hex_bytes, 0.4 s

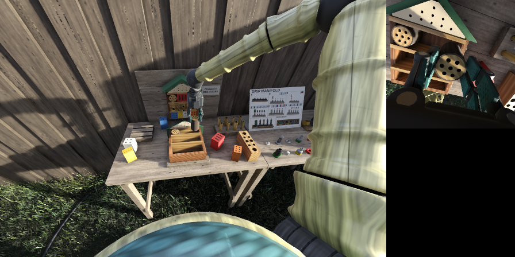R 11 472 622, 1 100 -1, 99 -1 13, 50. Base. Camera 668, 0 67 74, 100 0 0

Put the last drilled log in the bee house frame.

80880C933800800800ACA800800800
